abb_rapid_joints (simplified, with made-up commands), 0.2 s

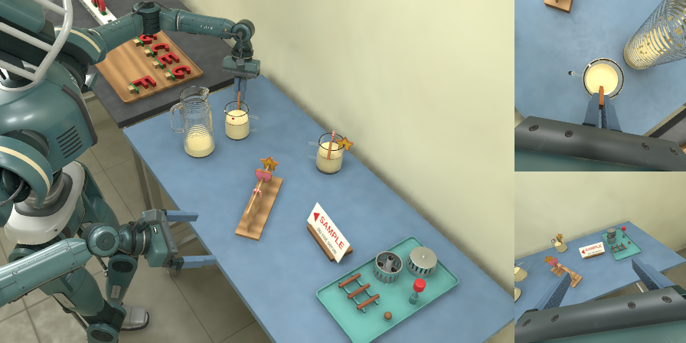R joints 20 96 -23 135 -128 24 44, 461 -270 290, 82 39 -43, 44 -90 1, 110. L joints 71 66 -73 76 -79 88 -93, 476 415 128, -5 -30 -95, -98 20 -1, 7. Torso joints 488. Base. Camera 626 -911 1176, -5 69 -72, 100 7 0
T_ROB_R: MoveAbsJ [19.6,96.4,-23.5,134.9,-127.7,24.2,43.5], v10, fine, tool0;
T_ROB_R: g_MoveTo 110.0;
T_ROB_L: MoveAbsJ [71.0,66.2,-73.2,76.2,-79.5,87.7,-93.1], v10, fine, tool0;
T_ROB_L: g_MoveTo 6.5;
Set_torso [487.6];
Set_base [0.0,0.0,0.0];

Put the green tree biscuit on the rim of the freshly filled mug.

T_ROB_R: MoveAbsJ [19.6,96.5,-23.5,134.9,-127.7,24.2,43.5], v10, fine, tool0;
T_ROB_L: MoveAbsJ [70.5,66.3,-73.2,76.3,-79.4,87.2,-93.3], v30, fine, tool0;
T_ROB_L: g_MoveTo 0.0;
Set_base [-0.1,-0.1,0.0];
